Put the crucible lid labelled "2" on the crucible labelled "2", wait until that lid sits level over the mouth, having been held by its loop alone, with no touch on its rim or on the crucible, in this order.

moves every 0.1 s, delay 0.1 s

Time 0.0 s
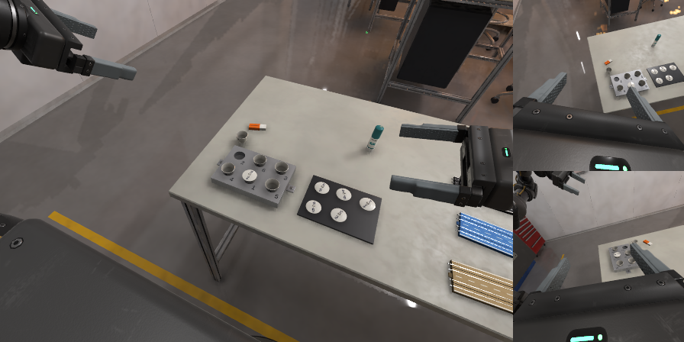C551 R547570316413524543544501590110e630593245 L433552359544559567568527432110e350534294

hold
L502505501499503499500e498507499
L506512503499509498500e495513493
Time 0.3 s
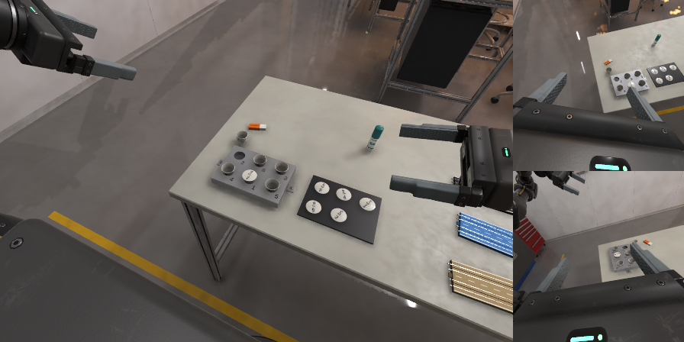C551 R547570316413524543544501590110e630593246 L433553359545560566567526431110e349535294

L509519505498513497500e494510487
L510525506497516497500
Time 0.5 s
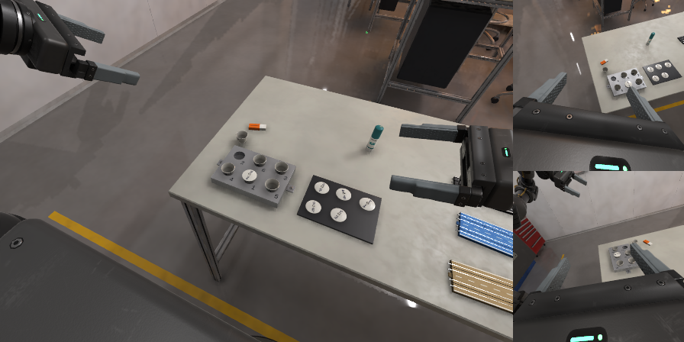C551 R547570316413524543544501590110e630593246 L435556360551559562562525426110e349536293

L512528506498517498500
L514528506498518499500
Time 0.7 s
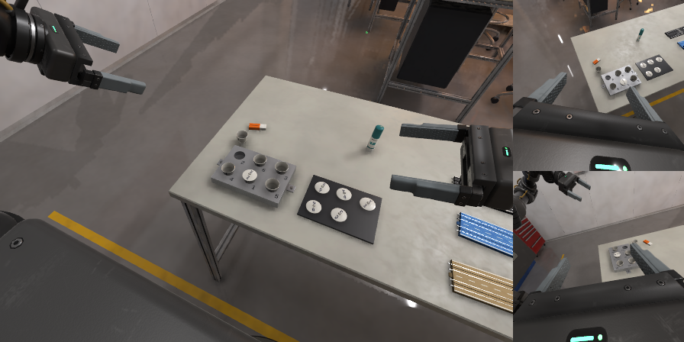C551 R547570316413524543544501590110e631593246 L438563362561560552551522417110e348538290

L516529505498518501500
L517531505498517503460
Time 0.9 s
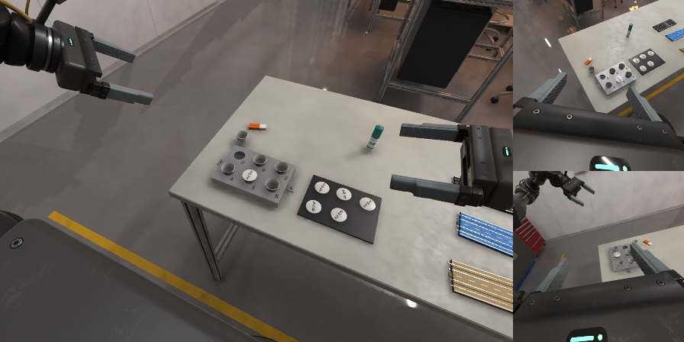C551 R547570316413524543544501590110e631593246 L440567363566560545542521412110e348539291

L519533505498517504460
L520532505498517505460
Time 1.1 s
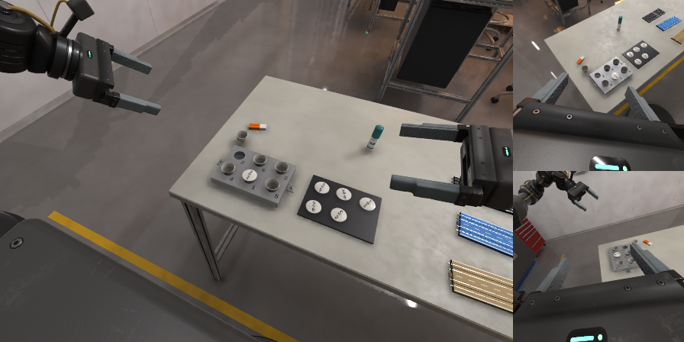C551 R547570316413524543544501590110e631593246 L444574364569563536530520407098e349541296

L522533504498516507460
L523533503498515509460
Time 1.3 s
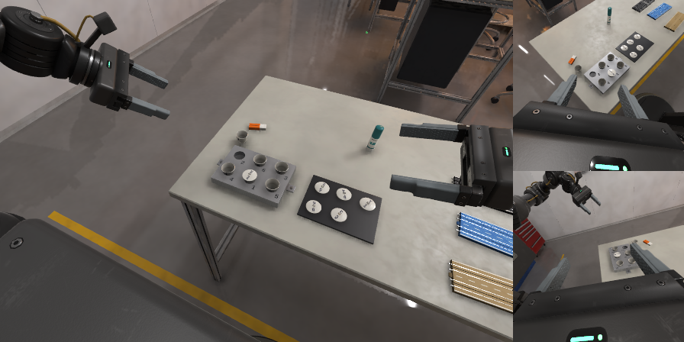C551 R547570316413524543544501590110e631593246 L449581365571566526516520403070e352546304

L525532502498515510460
L526533502498515510466
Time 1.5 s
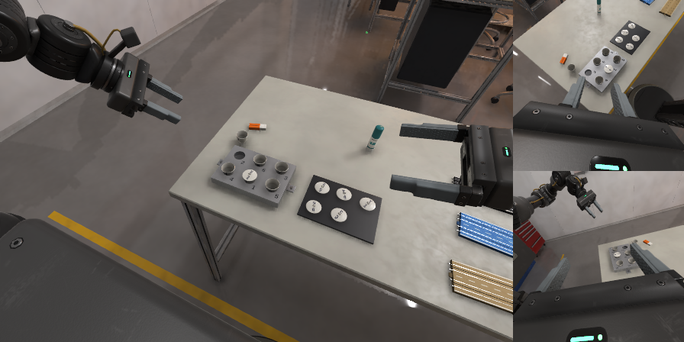C551 R547570316413524543544501590110e631593246 L454589365568571517504519402041e357552313

L527535502498514511500e537520541
L527535501497513512500e540510540
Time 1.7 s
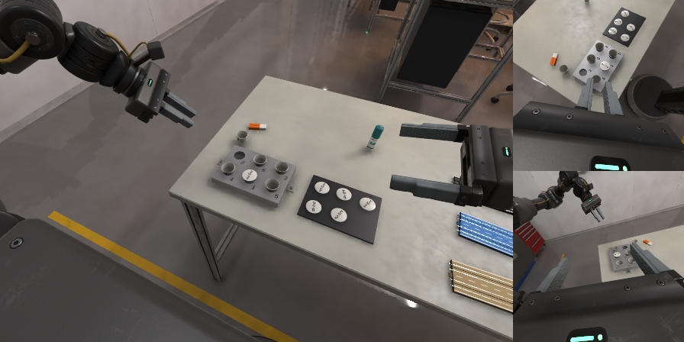C551 R547570316413524543544501590110e630593245 L459596365565576508492517402014e365558323

L528536501497513512500e542504538
L529539501497513512500e543498535
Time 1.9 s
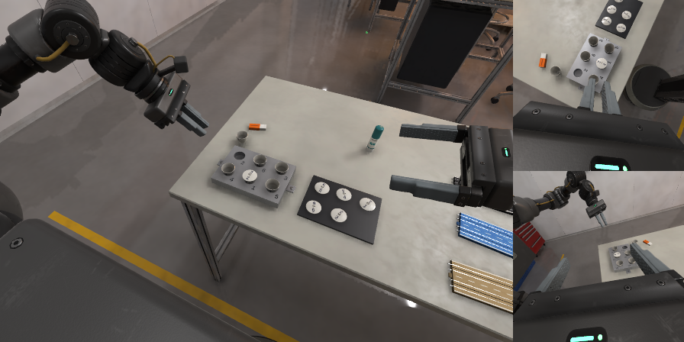C551 R547570316413524543544501590110e631593245 L466604366558581500480514403014e373561332

L528539501496512511500e543494531
L527539502496511510500e543492527
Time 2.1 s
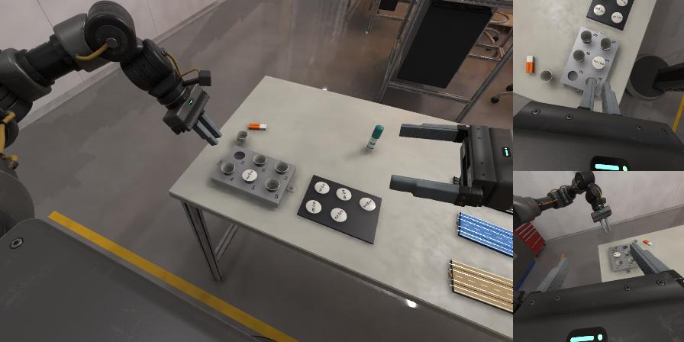C551 R547570316413524543544501590110e630593246 L472613366550586492470509405014e383561339

L523536502497509508500e539495522
L518531502498507506500e532501515
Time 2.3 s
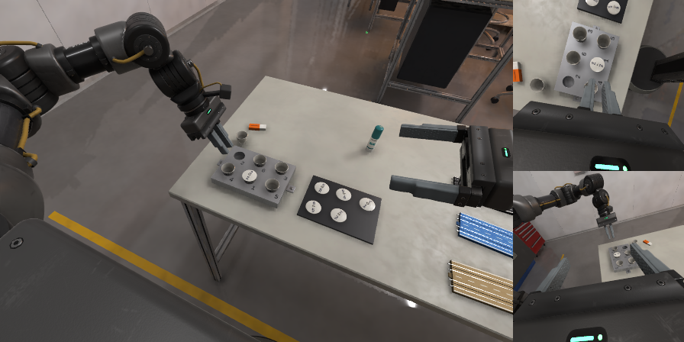C551 R547570316413524543544501590110e630593245 L477621366543589486462504408014e392559345

L513523502499505504500e523503509
L508516501500503502500
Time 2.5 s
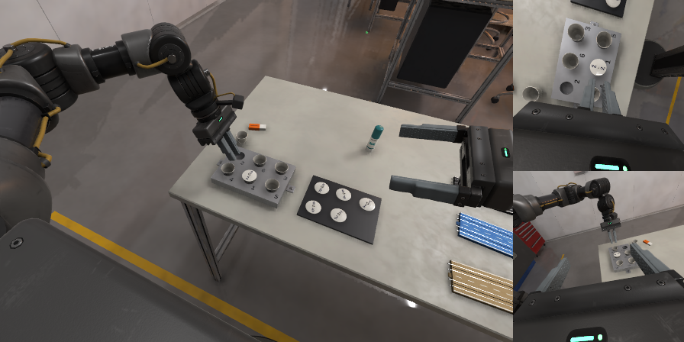C551 R547570316413524543544501590110e630594245 L481628367539590482457501410014e399560349

L505509500
L502504500500500500500
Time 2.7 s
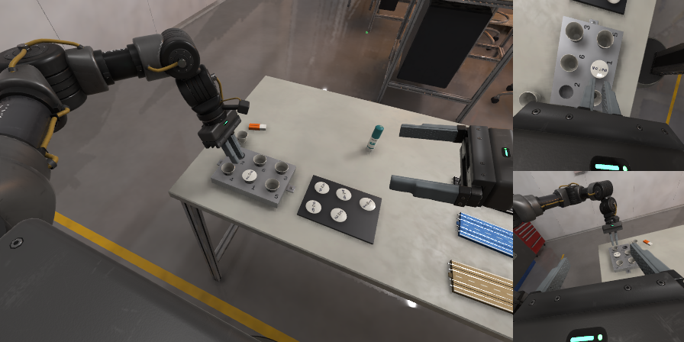C551 R547570316413524543544502590110e630593245 L483631367538591481455500410014e404560351

hold
hold
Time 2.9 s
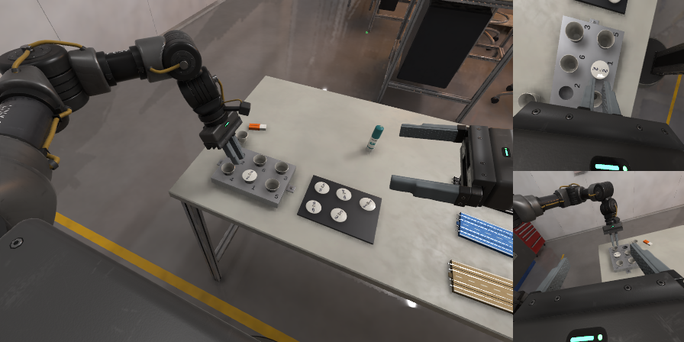C551 R547570316413524543544501590110e630593245 L483631367538591481456500410014e404561351

L505503497
L510506494500501500500
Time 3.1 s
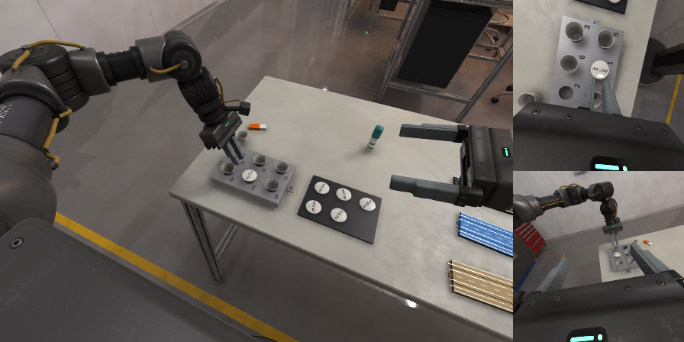C551 R547570316413524543544501590110e630593245 L483631367538591481456500410014e404561351

L514509492
L516511492
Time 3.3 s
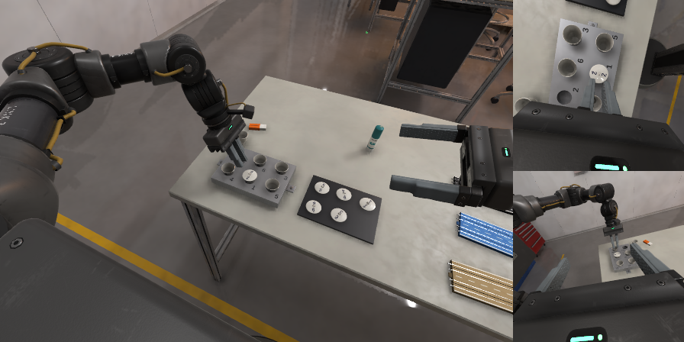C551 R547570316413524543544501590110e630593245 L486633365537591481455500411014e407562351

L514512492
L509511495
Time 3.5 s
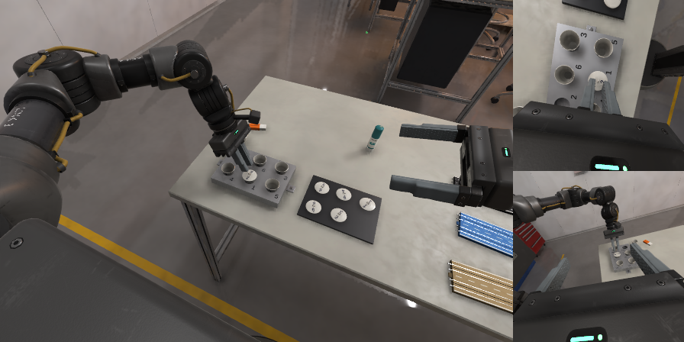C551 R547570316413524543544502590110e630593245 L489635364537591481455500411014e408563352

L504509497
L502507499
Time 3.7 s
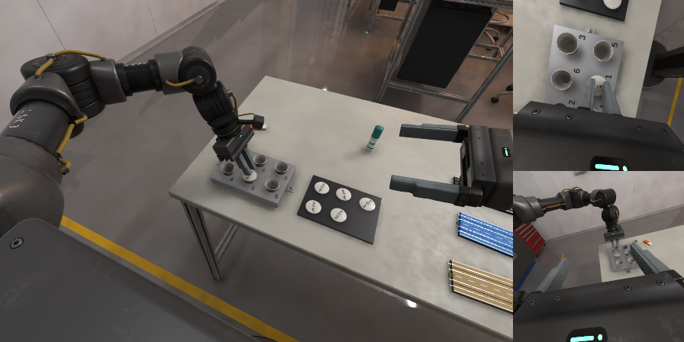C551 R547570316413524543544501590110e630593245 L491638363537591481455500411014e409565352

L501505499
L501504499
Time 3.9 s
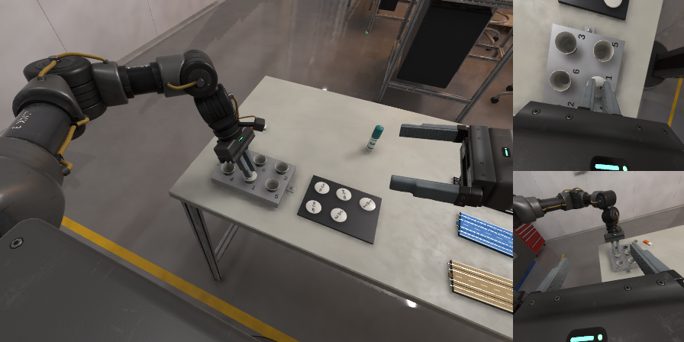C551 R547570316413524543544501590110e631593245 L491639363537591481455500411014e410566352

hold
L500501500
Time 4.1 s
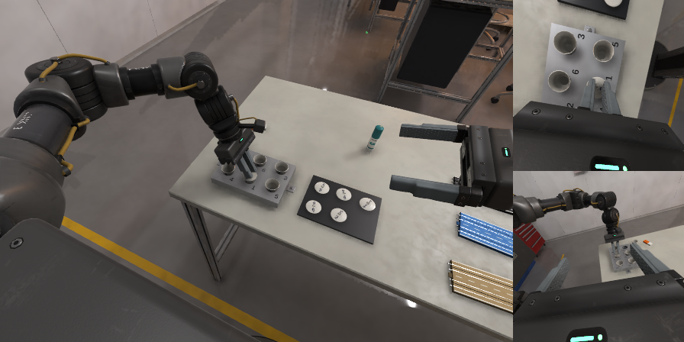C551 R547570316413524543544501590110e630593245 L491640362537591481455500411014e410566352

L500500500500500500495
hold
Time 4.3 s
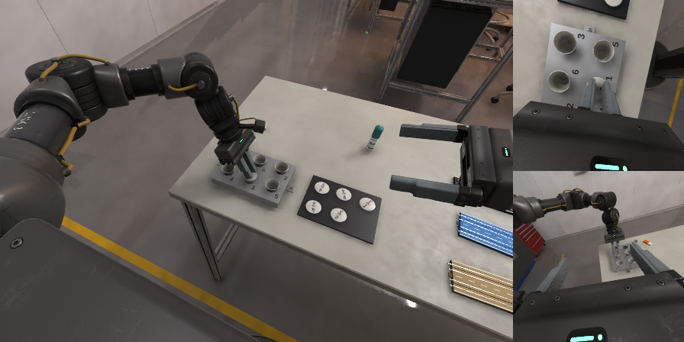C551 R547570316413524543544501590110e630593245 L491640363538591481455500411014e410567352

hold
L500499500500501500497
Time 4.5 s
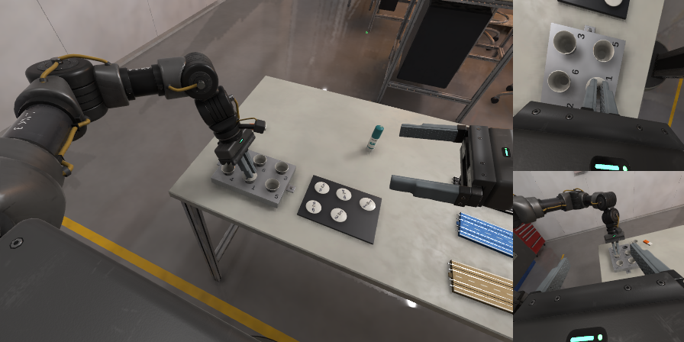C551 R547570316413524543544501590110e630593245 L491640363537591481455500411008e410567352

hold
L500500500500500500497
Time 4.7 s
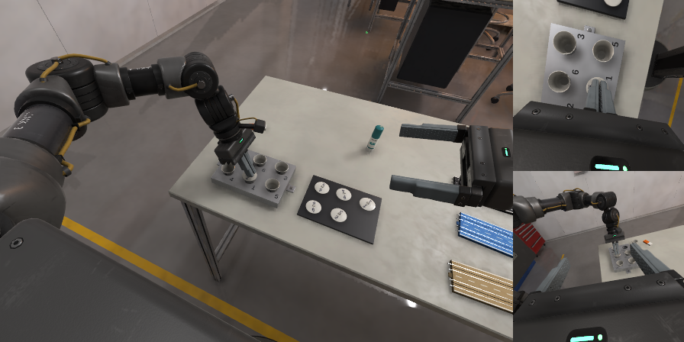C551 R547570316413524543544501590110e630593245 L491640363537591481454500411003e410566352

hold
hold
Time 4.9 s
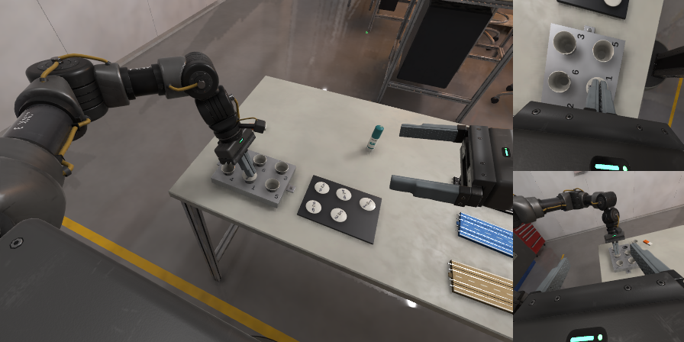C551 R547570316413524543544501590110e630593245 L491640363537591481454500411002e410566352

L500500500500500500504
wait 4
L500496500
L500492500
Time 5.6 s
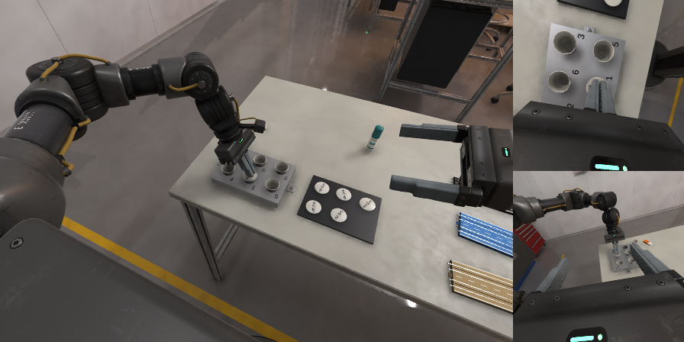C551 R547570316413524543544501590110e630593245 L491640363537591481454500411002e410567352

L500486500500498500500
L499482501500496500500
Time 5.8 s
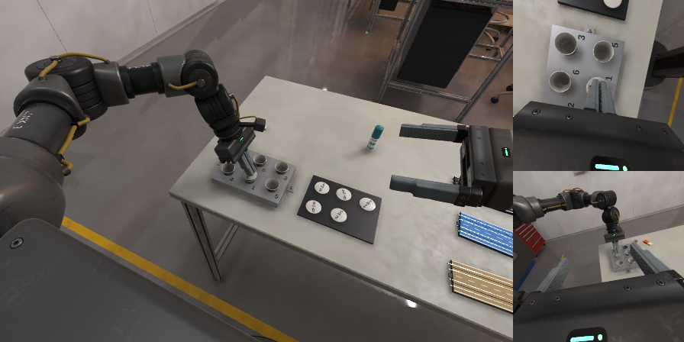C551 R547570316413524543544501590110e630593245 L491638363537591481454500411002e410566352

L496480508500491500500
L494481516500486500500
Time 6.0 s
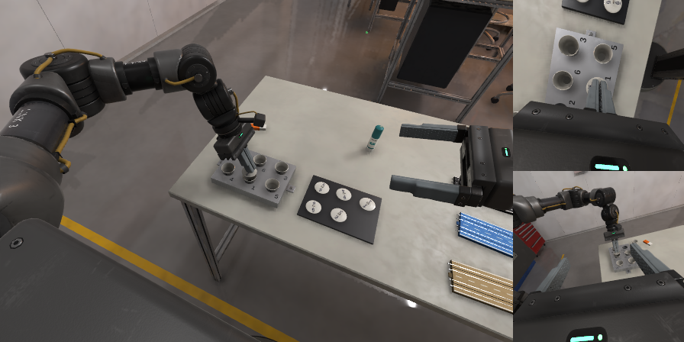C551 R547570316413524543544501590110e630593245 L491635363538591482457500410002e409564352

L492487521500483500500
L492494523500483500500
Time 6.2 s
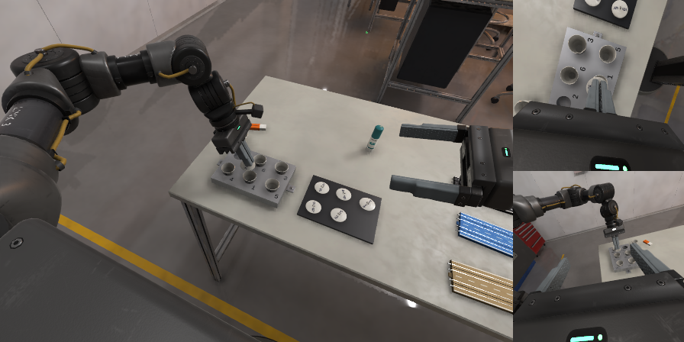C551 R547570316413524543544501590110e630593246 L490630366540591486466500406002e407562352

L492498523500482500500
L492499522500482500500
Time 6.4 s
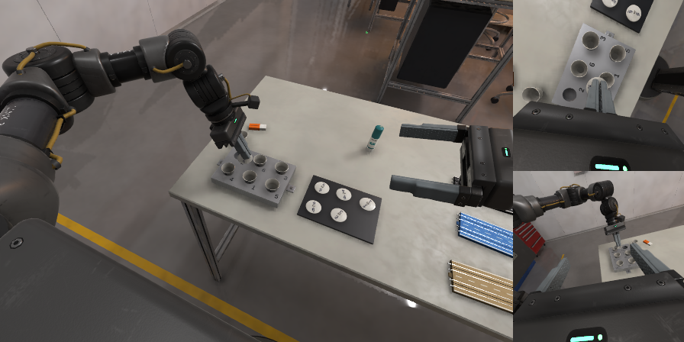C551 R547570316413524543544501590110e630593246 L488629371541591491479500402002e405562351

L492500521500482500500
L492500520501482500500
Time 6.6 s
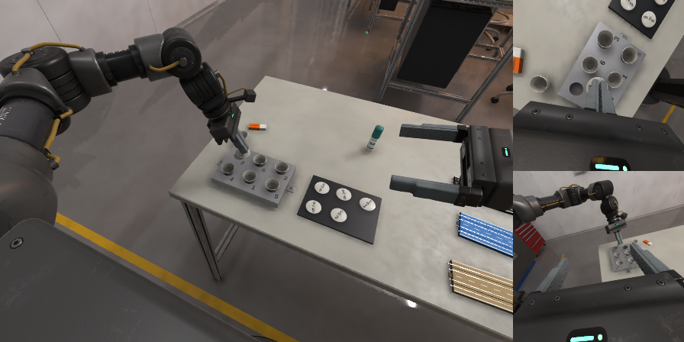C551 R547570316413524543544502590110e630593245 L486629377542591498496499400002e403562350

L492501519501482500500
L492501520500482500500
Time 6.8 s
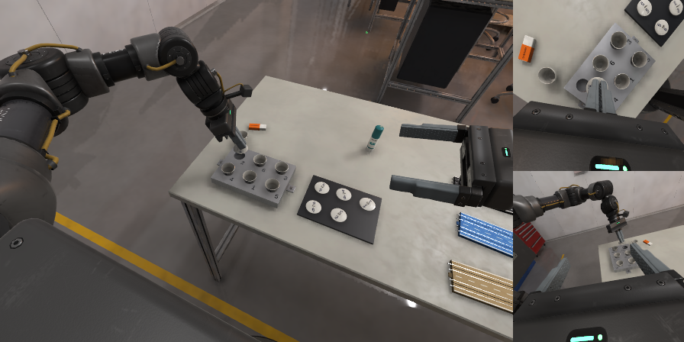C551 R547570316413524543544501590110e630593245 L485629380542591502506500400002e402562350

L492502521500482500500
L491503521500482500500
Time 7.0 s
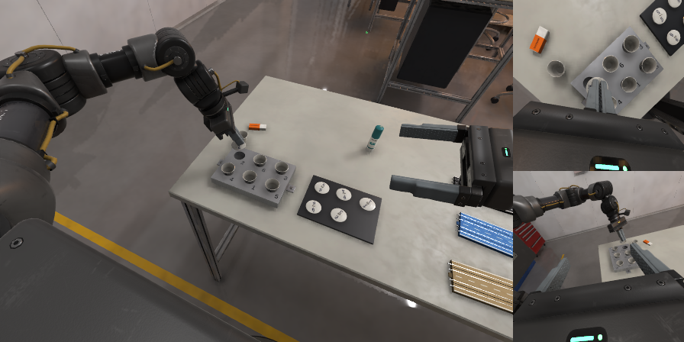C551 R547570316413524543544501590110e630593246 L483629385541591508519500402002e402563350

L491504521501483500500
L490504522501483500500
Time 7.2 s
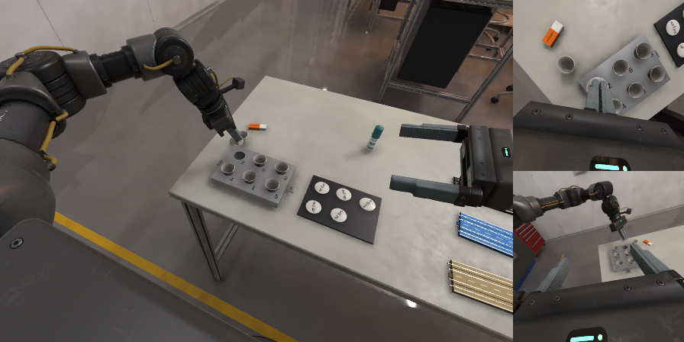C551 R547570316413524543544501590110e630593245 L481630390540591514535500406002e401563349

L490506523500483500500
L490507524500483500500
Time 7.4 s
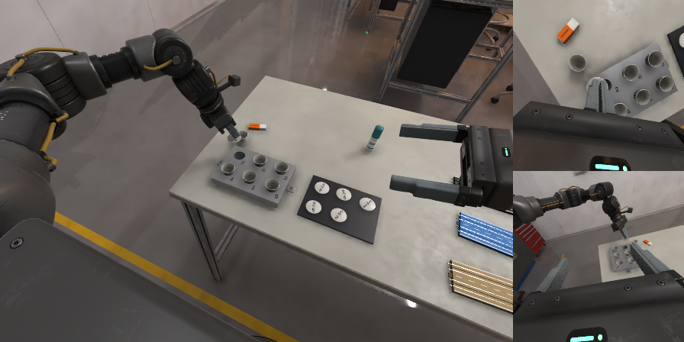C551 R547570316413524543544501590110e630593245 L479631394538591519544500410002e401564349

L492507520500487500500
L494505515501492501500
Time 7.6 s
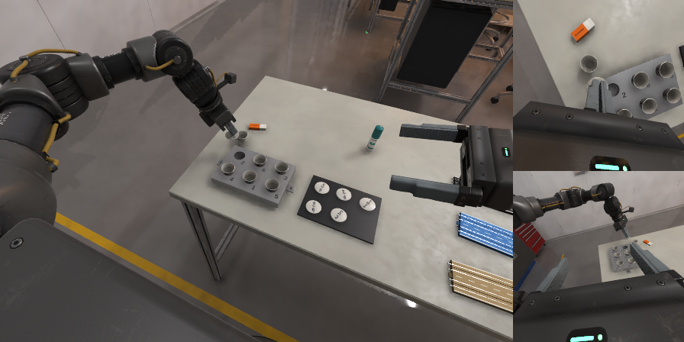C551 R547570316413524543544501590110e630593245 L477632399535591523555499416002e402564350

L497502508
L499500502500499500500
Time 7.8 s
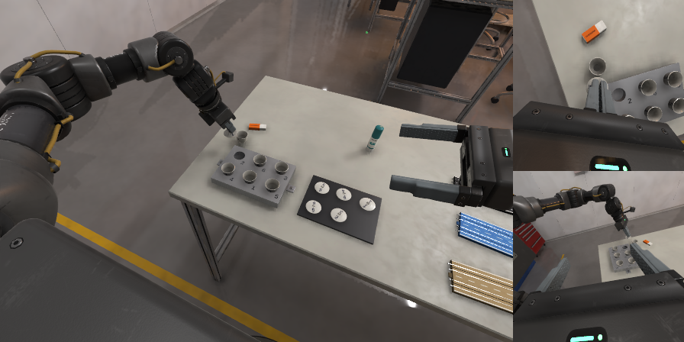C551 R547570316413524543544502590110e630593245 L475634403533591525560500420002e403565350

hold
hold
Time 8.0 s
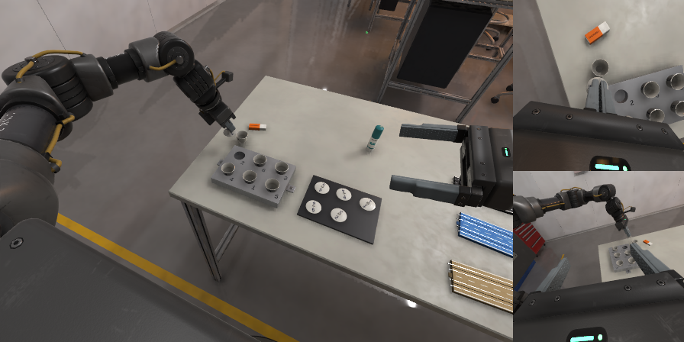C551 R547570316413524543544501590110e630593245 L475634403533591526561500421002e403565350

L505502504
L510503508
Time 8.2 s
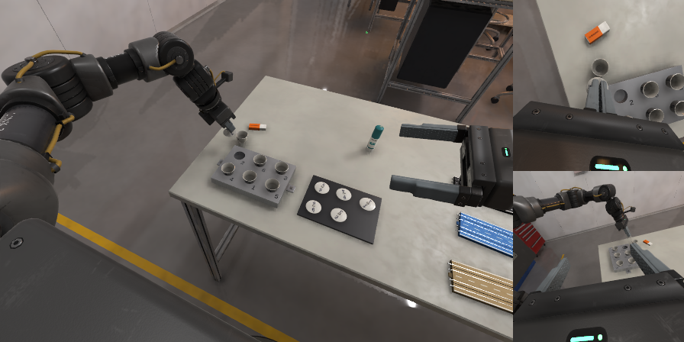C551 R547570316413524543544501590110e630593246 L475634403533591526561500421002e404565350

L515504510
L517506511501500500500
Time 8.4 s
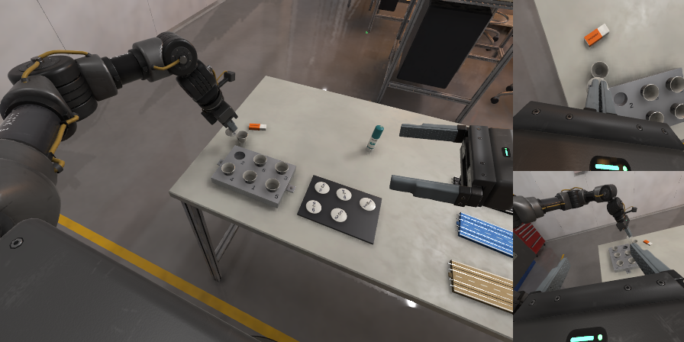C551 R547570316413524543544501590110e631593246 L477634405533591525561500421002e406565351

L515509510
L511511508
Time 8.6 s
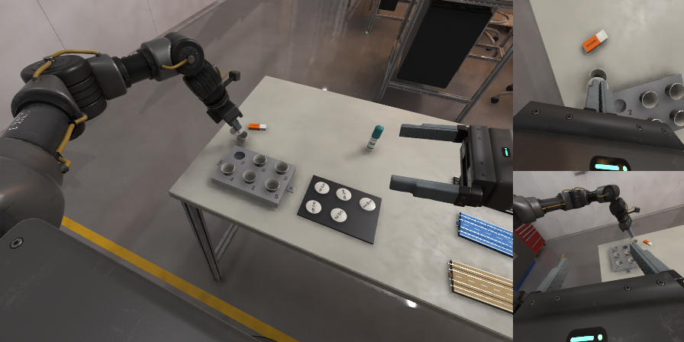C551 R547570316413524543544502590110e630593245 L482636408533591526561500421002e412567353

L506510505
L502509502
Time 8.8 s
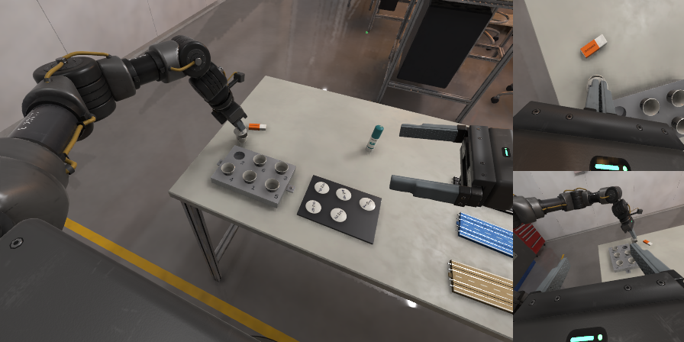C551 R547570316413524543544501590110e630593245 L483638409533591526561500421002e414567353

L500507500
L500505499
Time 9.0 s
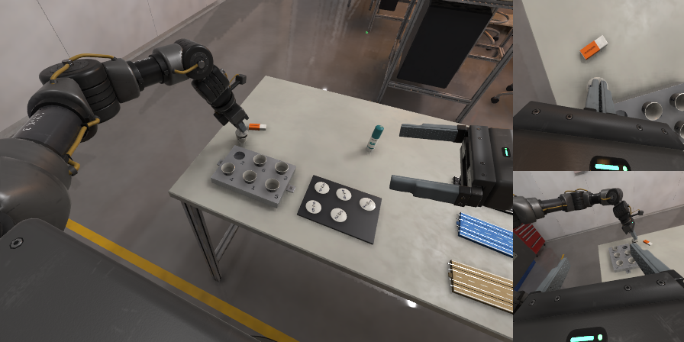C551 R547570316413524543544501590110e630593245 L484640410533591526561500421002e415568353

L500503500
L500503500
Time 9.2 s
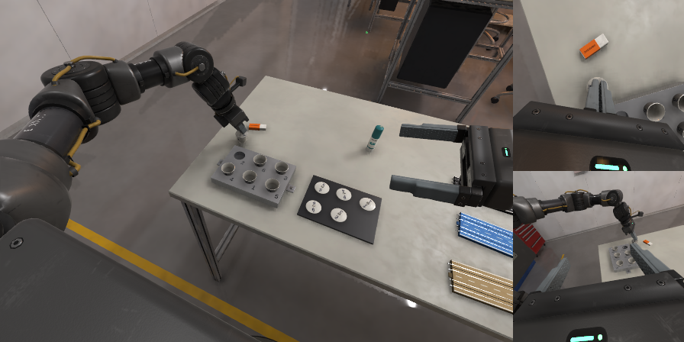C551 R547570316413524543544501590110e630593245 L484641410533591526561500421002e415569353

hold
hold
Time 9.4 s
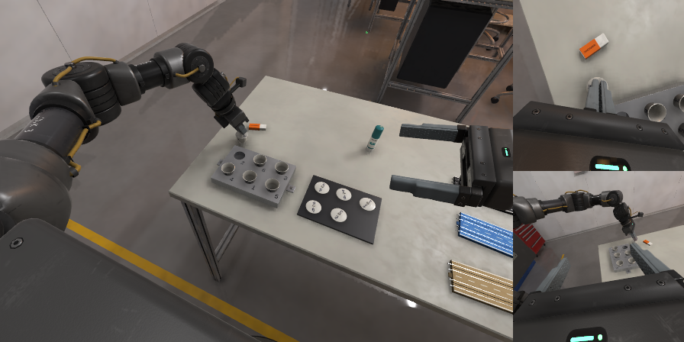C551 R547570316413524543544501590110e630593245 L484642410533591526561500421002e415569353

L500500500500500500514
hold
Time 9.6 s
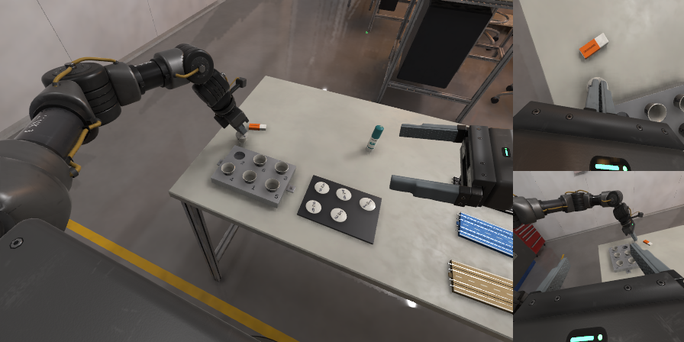C551 R547570316413524543544501590110e630593246 L484642410533591526561500421002e415569353

hold
hold
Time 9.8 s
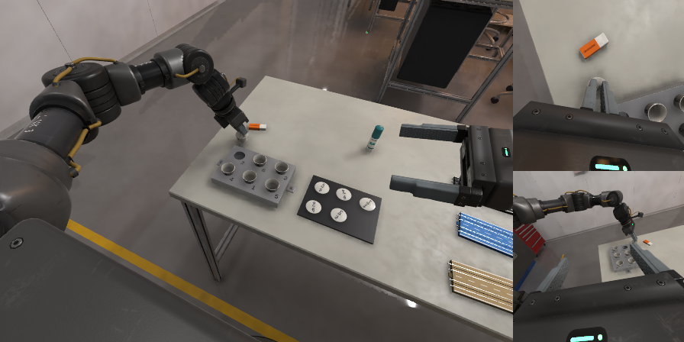C551 R547570316413524543544501590110e630593245 L484642410533591526561500421015e415569353

L500499499
L499492498
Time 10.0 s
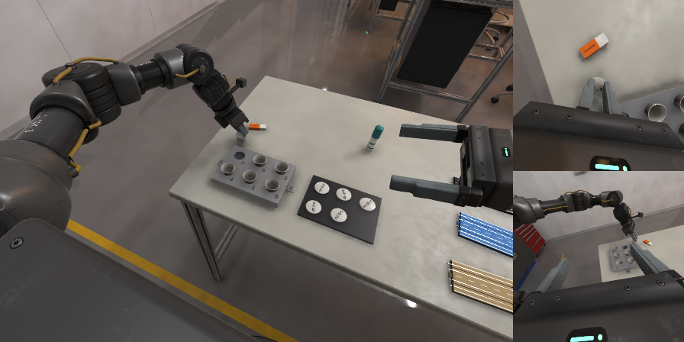C551 R547570316413524543544502590110e630593245 L484642410533591526561500421016e415569353

L497484498500500500540
L492475494500500500540
